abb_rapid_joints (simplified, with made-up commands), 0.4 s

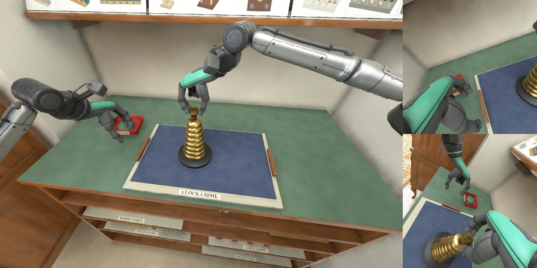R joints 102 34 -84 91 96 -62 -4, 558 -4 217, -1 -1 -100, 48 88 -1, 25, tips 15 27 124, 24 66 125, 6 66 125, -9 40 66, -22 39 59. L joints 38 48 -18 113 53 -80 37, 554 221 147, -1 -29 -96, -100 0 1, 59, tips 15 -10 124, 24 -84 126, 6 -84 125, -10 -40 66, -21 -39 59. Torso joints 244. Base. Camera 163 -5 483, 73 -4 -68, -5 -100 1
T_ROB_R: MoveAbsJ [101.8,33.7,-83.5,90.8,95.6,-62.3,-3.9], v10, fine, tool0;
T_ROB_R: g_MoveTo 24.5;
T_ROB_R: Set_thumb [15.1,26.5,124.2];
T_ROB_R: Set_index [24.1,66.1,125.4];
T_ROB_R: Set_middle [6.4,66.0,124.9];
T_ROB_R: Set_ring [-9.5,39.9,65.7];
T_ROB_R: Set_little [-21.5,39.3,58.8];
T_ROB_L: MoveAbsJ [38.4,47.5,-17.7,112.8,53.3,-80.4,37.5], v10, fine, tool0;
T_ROB_L: g_MoveTo 59.3;
T_ROB_L: Set_thumb [14.6,-9.9,124.4];
T_ROB_L: Set_index [23.7,-84.2,125.9];
T_ROB_L: Set_middle [6.1,-84.0,125.4];
T_ROB_L: Set_ring [-10.1,-40.1,65.9];
T_ROB_L: Set_little [-21.5,-39.0,59.4];
Set_torso [244.1];
Set_base [0.0,0.0,0.0];

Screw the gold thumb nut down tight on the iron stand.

T_ROB_R: MoveAbsJ [99.1,31.7,-80.4,85.5,102.4,-65.4,-19.1], v60, fine, tool0;
T_ROB_R: g_MoveTo 7.1;
T_ROB_R: Set_thumb [16.0,40.8,120.4];
T_ROB_R: Set_index [23.1,59.1,123.5];
T_ROB_R: Set_middle [6.4,60.0,122.6];
T_ROB_R: Set_ring [-9.5,40.4,63.5];
T_ROB_R: Set_little [-21.0,39.3,56.6];
T_ROB_L: MoveAbsJ [38.4,47.5,-17.7,112.8,53.3,-80.4,37.4], v10, fine, tool0;
T_ROB_L: g_MoveTo 59.4;
T_ROB_L: Set_thumb [14.7,-9.1,124.4];
T_ROB_L: Set_index [23.7,-84.3,125.9];
T_ROB_L: Set_ring [-10.1,-40.1,66.0];
T_ROB_L: Set_little [-21.1,-39.3,58.6];
